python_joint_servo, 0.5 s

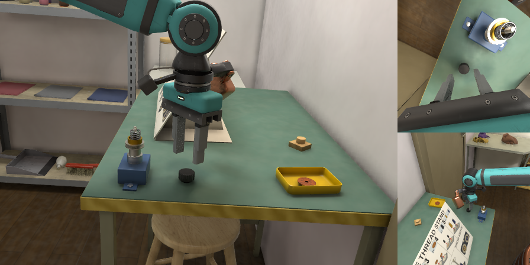R joints 0 15 92 0 73 -45, 801 0 61, 1 0 -100, -70 71 -1, 47. Camera 832 -602 335, -2 93 -36, 100 5 7
arm.servo_j([-0.001, 0.260, 1.603, -0.004, 1.269, -0.780])
arm.gripper.move(0.047)

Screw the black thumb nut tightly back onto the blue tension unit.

arm.servo_j([-0.001, 0.266, 1.614, -0.007, 1.257, -0.783])
